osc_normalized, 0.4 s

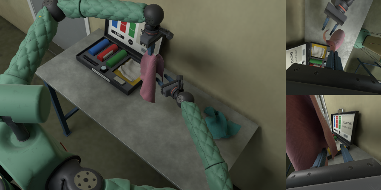R 779 -70 244, 34 92 -20, 94 -34 -1, 44. L 728 -20 437, 0 0 -100, -100 0 0, 2. Base. Camera -34 -569 1317, 49 37 -79, 64 -77 3

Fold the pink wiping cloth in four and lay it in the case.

[0.002, -0.002, 0.001, -0.001, 0.004, 0.001, 0.31, 0.000, 0.000, 0.000, 0.000, 0.000, 0.000, 0.94, 0.000, 0.000, 0.000]
